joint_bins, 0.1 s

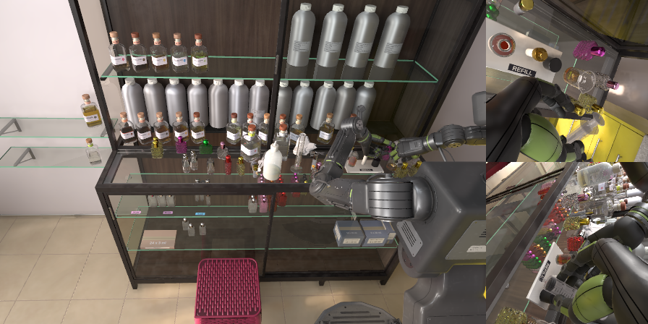R joints 97 45 -109 118 60 -39 -6, 482 -86 143, 50 -12 -86, 12 99 -7, 15, tips 15 30 124, 23 60 125, 6 61 125, -10 42 56, -22 42 51. L joints 47 12 -34 80 72 -80 95, 532 -55 163, -28 -95 -16, -51 0 86, 40, tips 15 -19 124, 24 -75 126, 6 -75 125, -10 -41 65, -21 -39 59. Torso joints 437. Base. Camera -468 614 913, 77 -5 -64, -4 -100 3

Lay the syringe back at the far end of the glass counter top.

130 134 126 125 143 132 116 1 128 128 128 128 128 128 128 128 128 128 128 128 128 128 128 129 130 130 127 130 126 126 107 128 128 128 128 128 128 128 128 128 128 128 128 128 128 128 128 128 128 128
